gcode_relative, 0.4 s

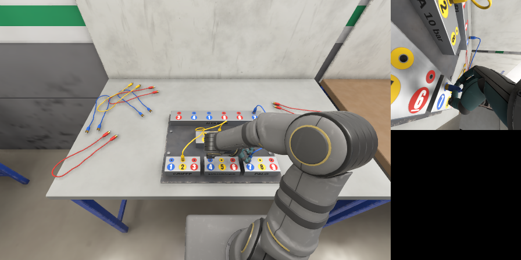R 366 -55 63, -33 -58 -74, 86 -50 1, 1, tips 13 30 89, 15 50 93, 6 38 53. Base. Head 0 50. Camera 15 158 651, 64 0 -77, 0 -100 0

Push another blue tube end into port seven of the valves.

G91 G1 X1.4 Y-0.3 Z2.9 A-0.1 B-0.1 C-0.1 S12.9
M100 (thumb) -5.1 -36.2 19.9
M100 (index) -8.4 39.3 23.3
M100 (middle) 0.0 -1.6 7.9
